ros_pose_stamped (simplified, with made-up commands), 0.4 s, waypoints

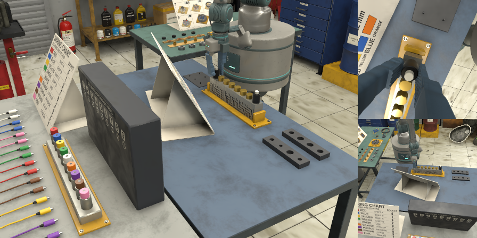R 335 169 103, -1 0 -100, -100 0 1, 27. Base. Camera 1175 1394 726, -40 -77 -50, -88 47 -2
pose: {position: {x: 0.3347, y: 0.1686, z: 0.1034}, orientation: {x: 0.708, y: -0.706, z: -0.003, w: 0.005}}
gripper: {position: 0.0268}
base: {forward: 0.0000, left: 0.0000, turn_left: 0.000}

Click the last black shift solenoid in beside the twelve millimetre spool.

pose: {position: {x: 0.3340, y: 0.1683, z: 0.1022}, orientation: {x: 0.708, y: -0.706, z: -0.008, w: 0.009}}
gripper: {position: 0.0404}
base: {forward: 0.0001, left: -0.0002, turn_left: 0.000}
